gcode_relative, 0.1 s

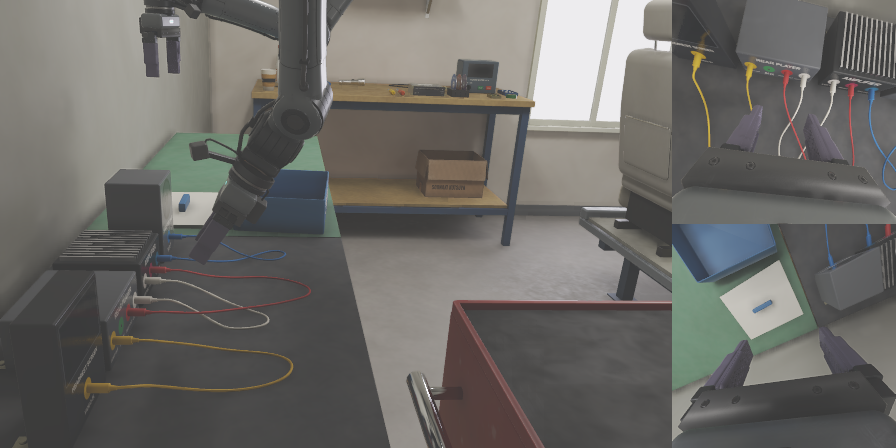R 515 3 375, 0 0 -100, 0 100 0, 94. L 214 489 159, 52 15 -84, 28 -96 0, 60. Base. Camera -149 1301 511, 17 -93 -33, -98 -20 4

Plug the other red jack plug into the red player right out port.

T2 G91 G1 X-1.9 Y-0.4 Z1.6
